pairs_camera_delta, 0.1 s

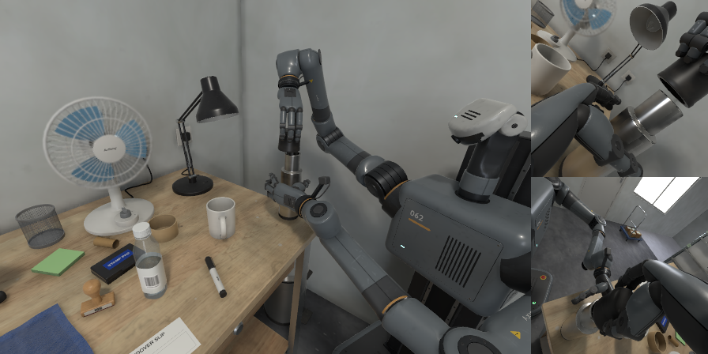R 83 -132 757, -2 91 42, -2 42 -91, 57, tips 17 11 124, 27 82 125, 6 87 124, -15 79 121. L 75 12 803, 18 -35 92, 98 9 -15, 96, tips 16 13 121, 29 -105 124, 6 -107 125, -18 -106 121. Camera 1377, 2 -90 -43

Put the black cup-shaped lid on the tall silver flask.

R: position x=+0 y=+0 z=+0 grip=-15 thumb thumb_x=+3 thumb_y=+38 thumb_z=-9 index index_x=-2 index_y=-20 index_z=-3 middle middle_x=+0 middle_y=-15 middle_z=-2 ring ring_x=+0 ring_y=-5 ring_z=-1 | L: position x=+5 y=-10 z=+27 rotation rx=+0.0 ry=-0.2 rz=+0.0 thumb thumb_x=+0 thumb_y=-1 thumb_z=+0 index index_x=+1 index_y=-1 index_z=+0 middle middle_x=+0 middle_y=+1 middle_z=-1
